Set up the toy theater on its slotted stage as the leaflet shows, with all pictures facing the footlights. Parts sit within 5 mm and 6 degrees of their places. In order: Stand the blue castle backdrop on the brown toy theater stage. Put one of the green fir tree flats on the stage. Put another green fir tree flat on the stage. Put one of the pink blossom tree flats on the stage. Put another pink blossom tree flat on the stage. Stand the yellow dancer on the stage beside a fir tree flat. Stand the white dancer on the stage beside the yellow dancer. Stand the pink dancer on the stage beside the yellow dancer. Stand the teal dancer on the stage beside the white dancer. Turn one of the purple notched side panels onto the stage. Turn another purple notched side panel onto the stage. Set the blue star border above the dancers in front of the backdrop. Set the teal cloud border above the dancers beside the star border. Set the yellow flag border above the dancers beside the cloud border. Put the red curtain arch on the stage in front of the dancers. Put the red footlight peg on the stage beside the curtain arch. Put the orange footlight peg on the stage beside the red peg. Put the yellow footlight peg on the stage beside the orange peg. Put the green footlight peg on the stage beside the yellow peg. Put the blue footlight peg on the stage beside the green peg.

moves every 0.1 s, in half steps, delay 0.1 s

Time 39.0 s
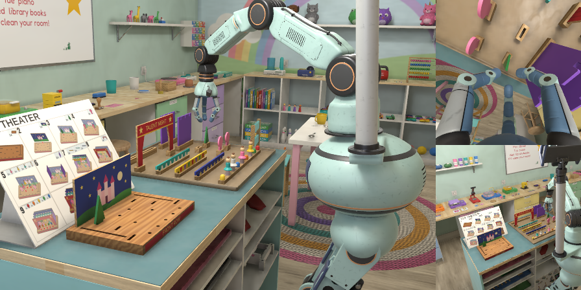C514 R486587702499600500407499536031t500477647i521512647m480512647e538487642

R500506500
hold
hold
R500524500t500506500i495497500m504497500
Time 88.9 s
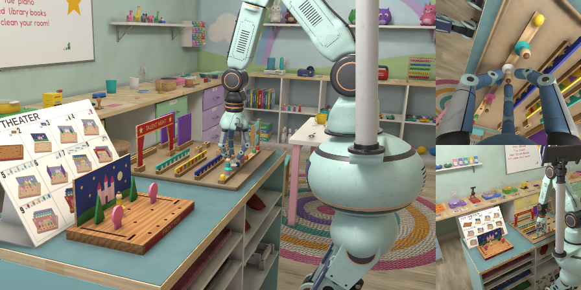C514 R511601615500600501407499536023t500482646i517510647m482510647e540456603

R500512500t500505500i496497500m505498500
Rt500505500i496497500m505498500
R500500500t500505500i495497500m505498500
Rt500499500i500500499m505497500
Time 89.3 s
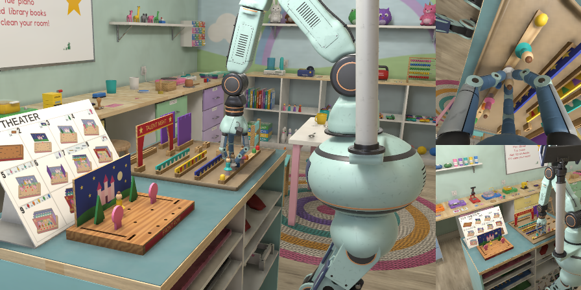C514 R511603615499600501407499536013t500487647i514508647m488507647e538459604

Ri500500499m505497500
Rt500505498i493496497m504497497
Rt500510496i489493495m506496495
R500498500t500510496i489493495m506497495
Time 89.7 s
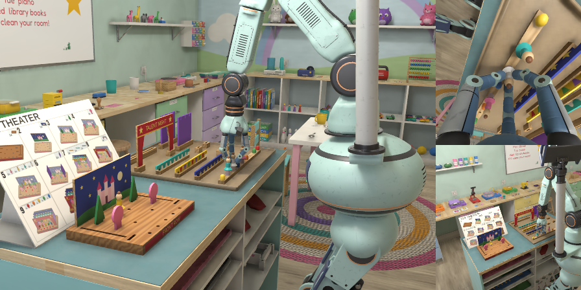C514 R511603615499600501407499536010t500487647i513508647m491505647e538459604

R500484500
R500464500
R500444500i490492495
R498430495i491491495
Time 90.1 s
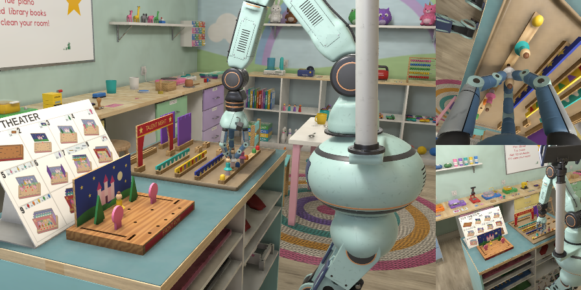C514 R511598615499600501407499536009t500488647i513508647m491505646e541456603

R483426475498500499500
R464432454t500509496i489490494m507496496
R448454434t500510495i488490492m509495495
R439474421t500511495i487489492m510495495
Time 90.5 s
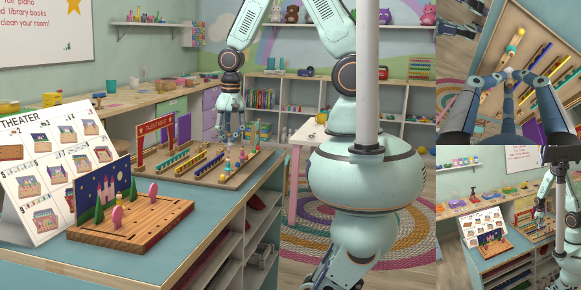C514 R506583608499600501407499536009t500488647i513508647m491505646e551448596

R435490415
R433498414
R434502412
R433502414
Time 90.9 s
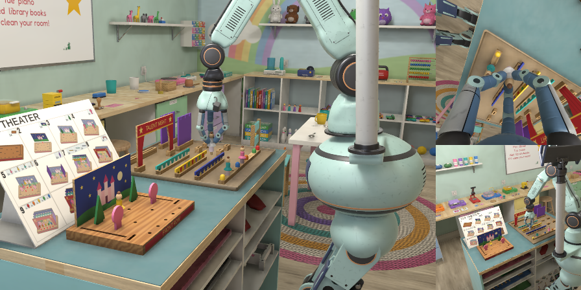C514 R491580589500600501407499536008t500488647i513508647m491505646e546449588

R435502415
R434502412i488488492
R434502412t500510495i489489493m508496496
R435502415t500509496i490489494m506497497
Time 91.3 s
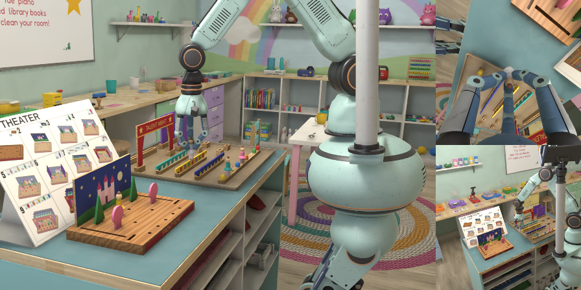C514 R477581569500600501407500536008t500488647i513508647m491505646e538455579

R434500417t500510495i489489493m507497496
R433500414t501511494i488488492m509496495
R433500414
R433502414m508496495
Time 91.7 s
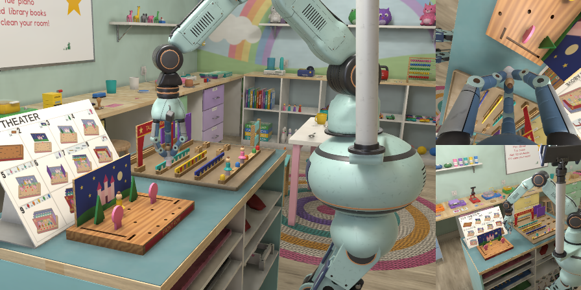C514 R462581550500600501407500536008t500488647i513507647m492506646e529463570

R435506415499498502500t501510495i488489492m506496496
R435512415t501511495i487488492m507495496
R441524424i487488491
R450536435t501511494m507496496
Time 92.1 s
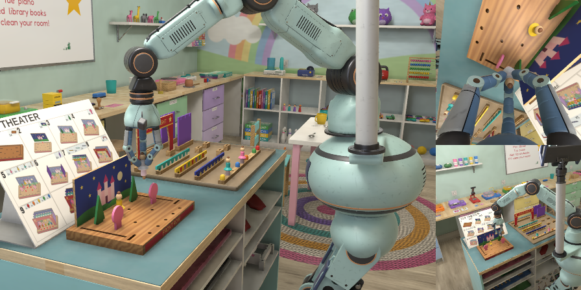C514 R448582532500600501406500535008t500488647i513507647m491505646e521476560

R466548457t501511494
R484554478
R494546493
R498534499t501508496i491491494m502499499
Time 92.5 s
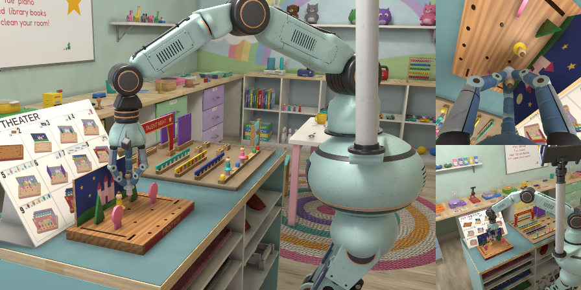C514 R442593523500600500406500535008t500488647i513507647m491505646e514491553

R499518502t501508496
Rt501508496
Rt501509496i489490493m503498499
hold
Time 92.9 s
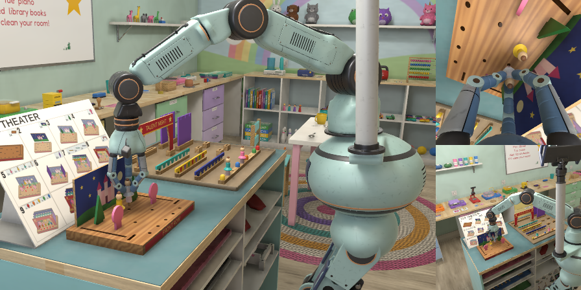C514 R442596523499600500406499535009t500488647i513507647m491506646e513493553

R500500500499500502500
R502504501494500504500
R504508502491500505500
R501508503494500504500
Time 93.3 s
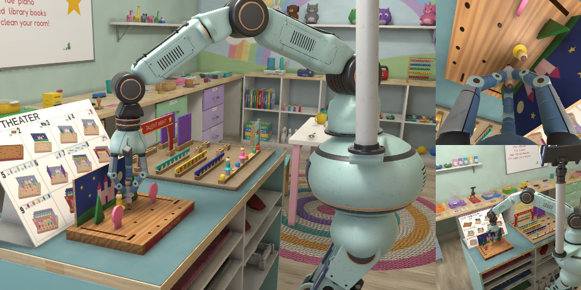C514 R442597524497600497406499535009t500488647i513507647m491506646e514492553

R500506500
R500506500
R500508500
R500508500
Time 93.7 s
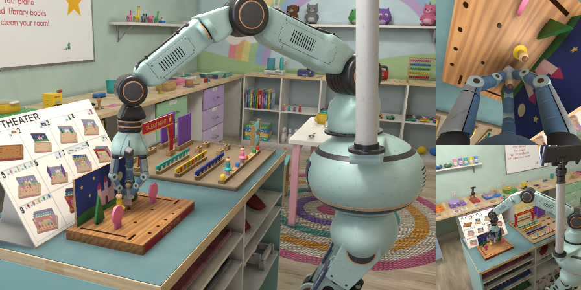C514 R442598524496600496406498535009t500488647i513507647m491506646e514491554

R500508500
R500512500
R500512500
R500510500
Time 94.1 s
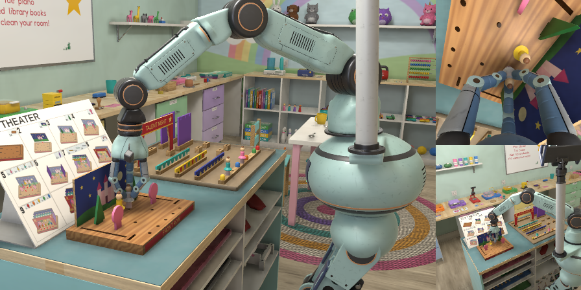C514 R442600524496600496406498535009t500488647i513507647m491506646e513492554

R500506500
hold
hold
Rt500504498i495495497m501499499
Rt500499500i499500500m501500500
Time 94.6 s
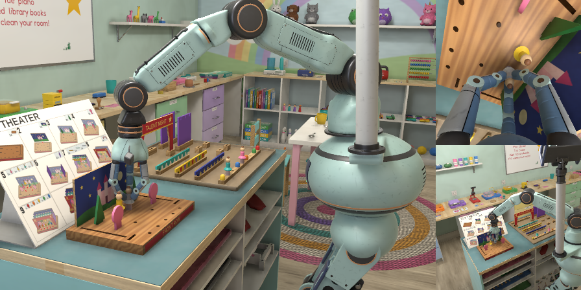C514 R442601524496600496406498535009t500488647i513507647m491506646e513493554

Rt500498500i502501500m498501500
Rt500496500i503502500m496502500
Rt500490500i508505499m489506500
Rt500488499i510506499m488507500
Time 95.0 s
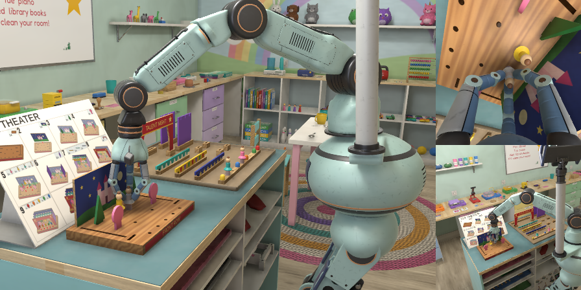C514 R442601524496600496406498535016t500484647i516509647m488507646e513493554

Ri506503499m491505500
Rt500496500i502501500
hold
hold
R500492500t500501500
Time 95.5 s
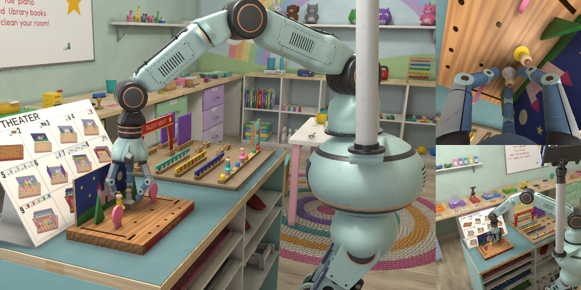C514 R442601524496600496406498535036t500474647i523513647m478513646e513493554

R500478500
R502458501
R504442502
R514436519500498500500
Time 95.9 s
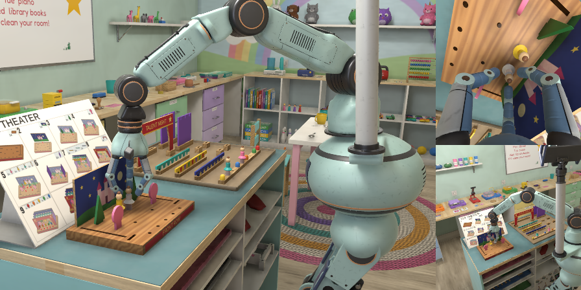C514 R442597524496600496406498535035t500474647i523513647m478513646e514490554

R532442547500494500500
R547458568501492498500
R554476580501492498500
R559490585503492499500
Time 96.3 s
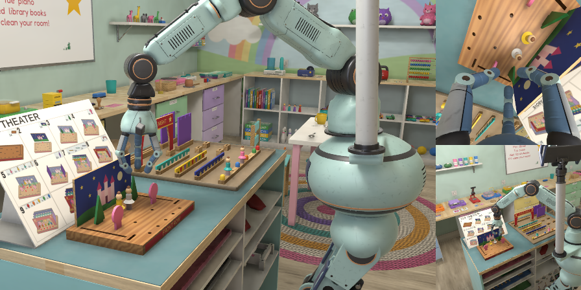C514 R448585533496600496405498531035t500474647i523513647m478513646e520477560

R558498587503492499500
R558500587501490498500
R560498587501488498500
R560498587503488497500
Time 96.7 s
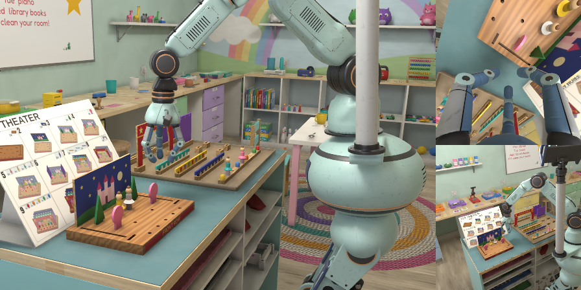C514 R461584552496600496403497525035t500474647i523513647m478513646e528465570

R560498587503488497500
R559498585503486499500
R557498584503486499500
R558498587503488497500
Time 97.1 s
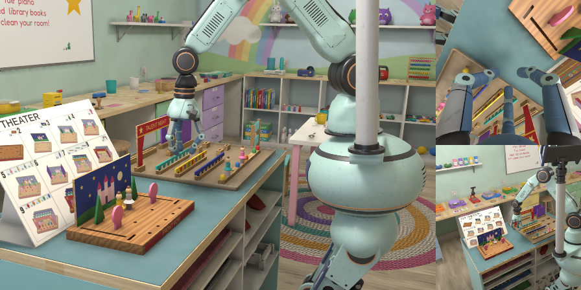C514 R474583571497600497401497515035t500474647i523513647m478513646e535457579

R559498585503488497500
R558498587503486499500
R558498587501486498500
R559498585501488498500
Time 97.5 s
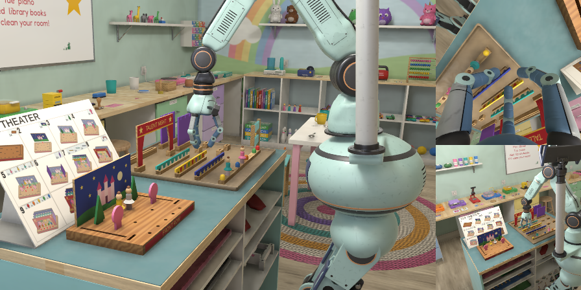C514 R487583590498600498400498505035t500474647i523513647m478513646e542452588

R559498585503488499500
R559500585503488499500
R559498585503490497500
R557498584503490499500
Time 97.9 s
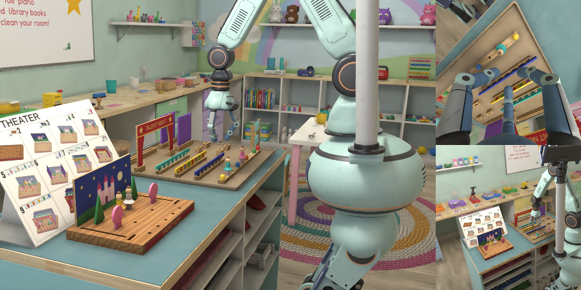C514 R500583609498600499400498496035t500474647i523513647m478513646e549449596

R556500586503490499500
R554506580503492499500
R549512574503492499500
R541522561
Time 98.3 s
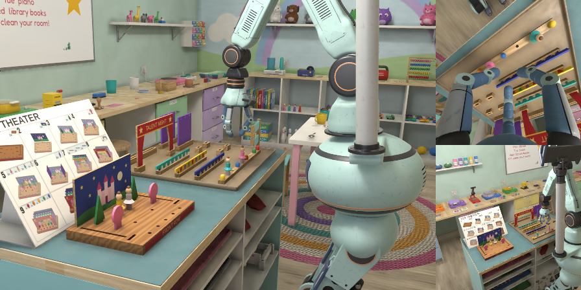C514 R513583628498600500401498488035t500474647i523513647m478513646e555448603

R529532543501496498500
R517536525
R508534512503498499500
R503522503
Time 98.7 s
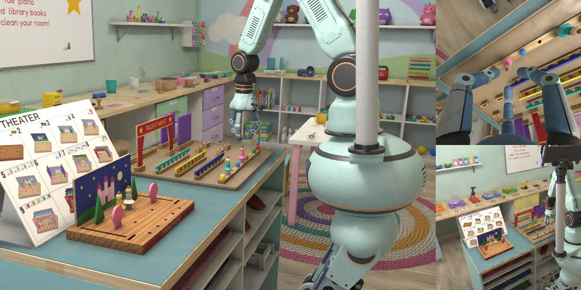C514 R520589638499600500401499485035t500474647i523513647m478513646e553451611

R500510500
hold
hold
hold
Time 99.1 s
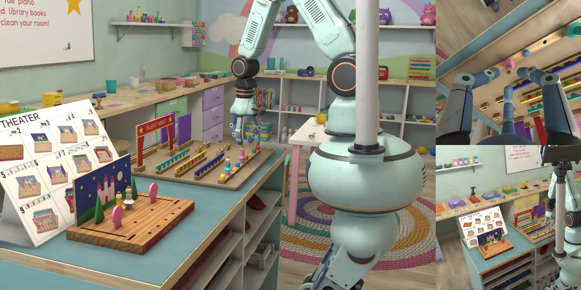C514 R520592638499600501401500485035t500474647i523513647m478513646e551452612

R497516501t500505500i495498500m504498500
R497534501
R497542501t500505500i495497500m504498500
R497538501t500505500i495497500m504498500
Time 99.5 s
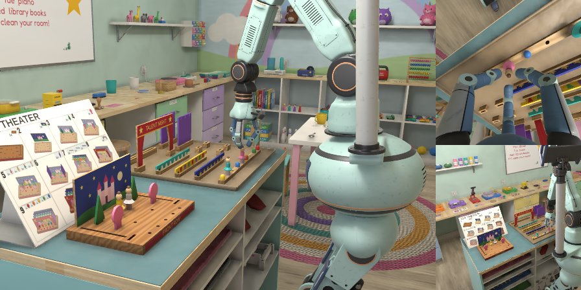C514 R520597638500600501401500485027t500479647i519511647m481511646e548455614

R500530500t500505500i496497500m504498500
R500524500t500505500i495497500m504498500
R500514500t500505500i495497500m504497500
Rt500505500i495497500m504497500
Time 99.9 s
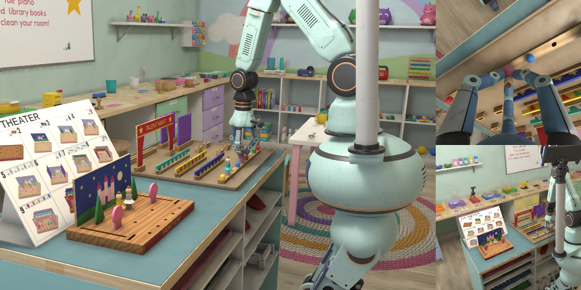C514 R519603639500600501401500485016t500485647i514508647m485509646e544459617

Rt500505500i495497500m504497500
Rt500501499i498499498m501499499
Rt500504497i493496495m506497496
Rt500508495i489493493m511494494
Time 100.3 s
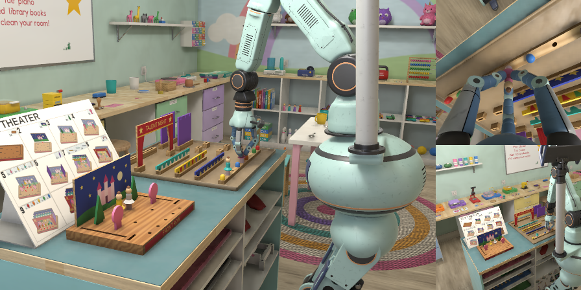C514 R519603639499600501401500485012t500487647i511507647m486508647e544460618

Rt500510495i487493493m512493493
R500496500
R500484500
R500468500
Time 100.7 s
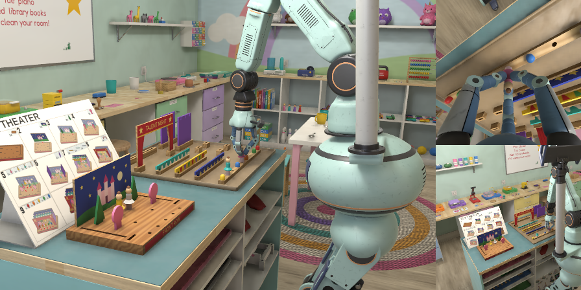C514 R519603639500600501401500485009t500488646i510506646m487507646e544460617

R496448494
R492434483498500499500
R481432459
R468438438
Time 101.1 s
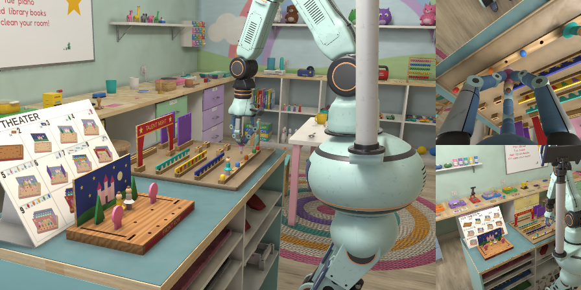C514 R518591636499600501401499485009t500488646i510506646m487507646e550453612

R460452421
R453468412
R451484407
R450492404
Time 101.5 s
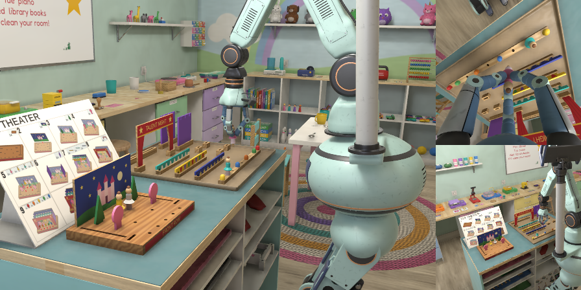C514 R509581618500600501401500485009t500488646i510506646m487507646e554447600

R450498404
R449502406
R448502405
R448502405499498502500
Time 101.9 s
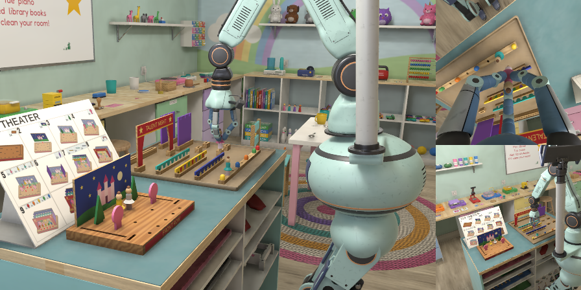C514 R498581597500600501401500485009t500488646i510506646m487507646e550448591

R450502404
R450502404
R449502406
R448502403
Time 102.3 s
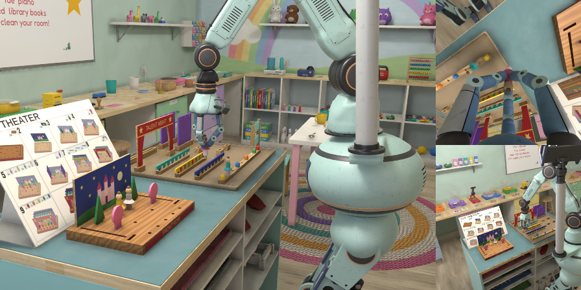C514 R487581576500600501401500484009t500488646i510506646m487507646e544451582

R448500403
R450500404
R449502406
R449502406
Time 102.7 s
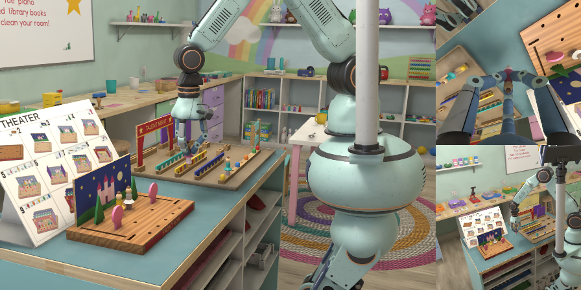C514 R476581554500600501401500484009t500488646i510506646m487507646e537456572

R449502406
R449500406
R449500406
R449502406
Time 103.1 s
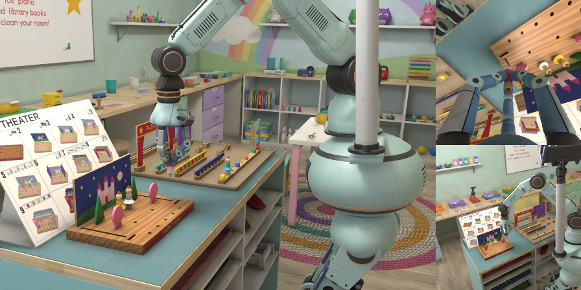C514 R465581534500600501401500484009t500488646i510506646m487507646e530465562

R450506404
R451514407
R456526415
R463538429
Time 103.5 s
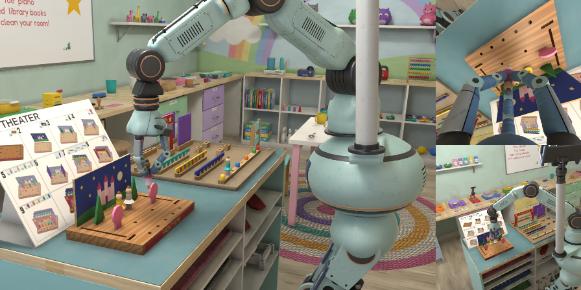C514 R455583513500600500401500484009t500488646i510506646m487507646e523478550

R472548453
R485552474
R493544491
R498532499
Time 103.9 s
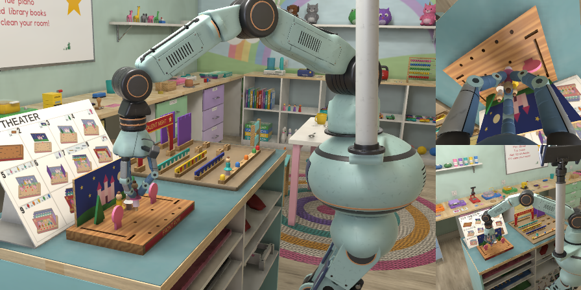C514 R450593504500600500401500484009t500488646i510506646m487507646e518492543

R499518502
hold
R500500500i489493494m512494494
hold
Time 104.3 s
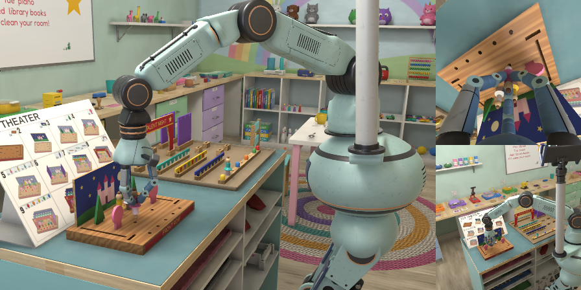C514 R449596504499600500401499484009t500488646i510506646m487507646e517495542

R501500498501500503500
R502504495508500508500
R502508490513500510500
R501508492509500508500
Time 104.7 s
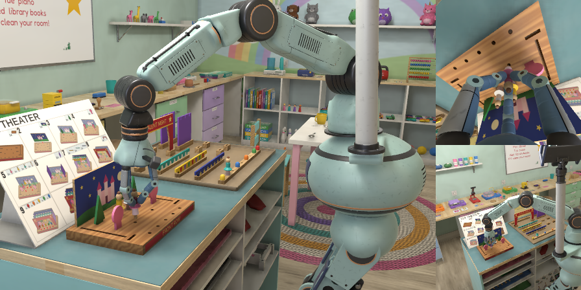C514 R450597503496600504401496484009t500488646i511506646m488507646e518494541

R501506498505500504500
R499506502
R500508500
R500508500
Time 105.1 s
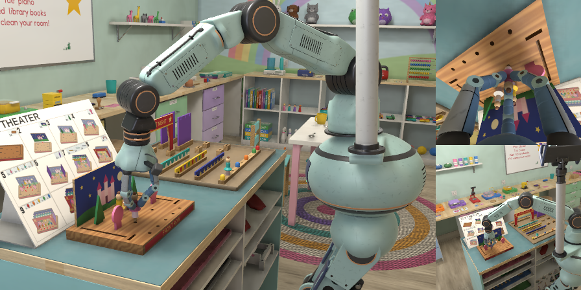C514 R450599503493600507402494484009t500488646i511506646m488507646e519495539

R500510500
R500512500
R500512500
R500508500
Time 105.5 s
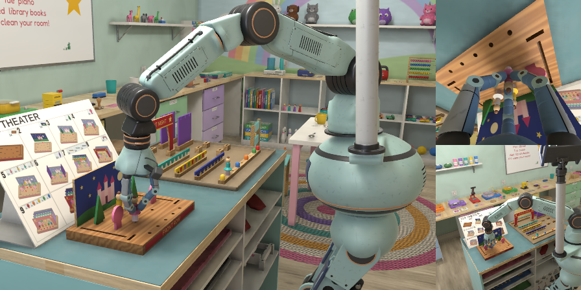C514 R450601502493600507402494484009t500488646i511506646m488507646e518496539

R500506500
hold
hold
hold
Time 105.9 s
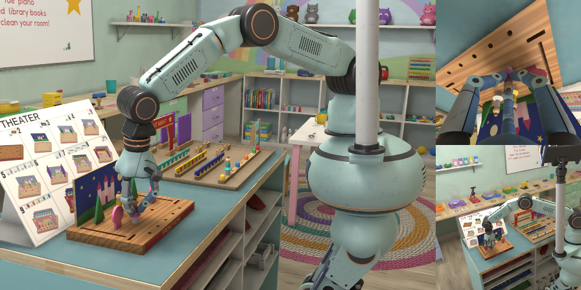C514 R450602502493600507402494484009t500488646i511506646m488507646e518497539

Rt500507497i491495495m509495495
Rt500502499i497498499m503498499
Rt500499500i501501500m499501500
Rt500497500i503502500m497502500
Rt500495500i504502500m496502500
Rt500488500i512507500m489506500
Ri510506500m493504500
Ri507504500
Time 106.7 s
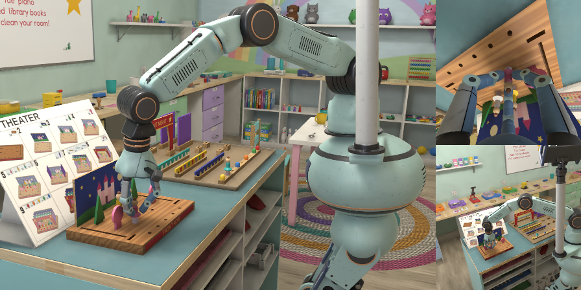C514 R450602502493600507402494484022t500481646i516509647m482510646e518497539

hold
hold
R500498500
R500484500
R500468500
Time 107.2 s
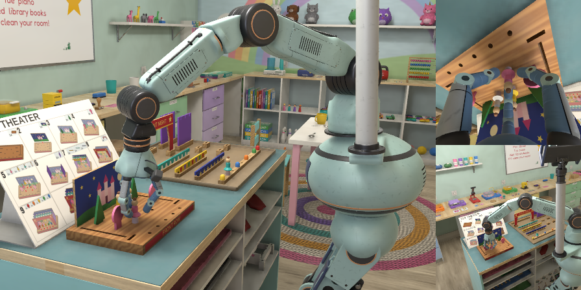C514 R450602502493600507402494484035t500474646i523513647m478513646e518497539

R502450501
R504438506500502500500
R519438532500508500500
R533448560498516499500
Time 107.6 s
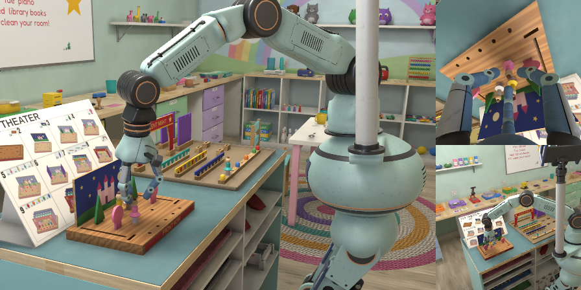C514 R450592503493600507401494484035t500474646i523513647m478513646e520490540

R544468580498520499500
R549488587499522497500
R552496590499524497500
R552500590498526499500
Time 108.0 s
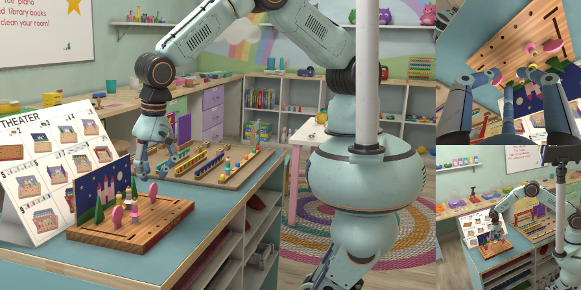C514 R459584519494600506400494498035t500474646i523513647m478513646e526474550

R550502591498530499500
R550502590499530497500
R552502590499532497500
R550502590498532499500
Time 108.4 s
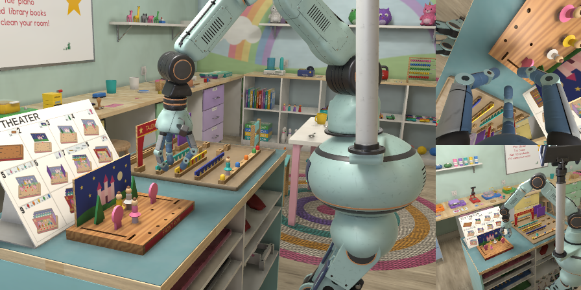C514 R470585539496600505402495520035t500474646i523513647m478513646e531463561

R550502590498532499500
R550500590498532499500
R550500590498532499500
R552502590497530497500
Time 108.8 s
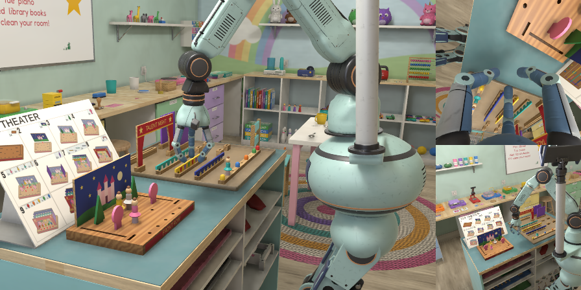C514 R481585559497600504410496543035t500474646i523513647m478513646e537456572

R551502588499528497500
R551500588498528499500
R550500590498528499500
R550502590498526499500
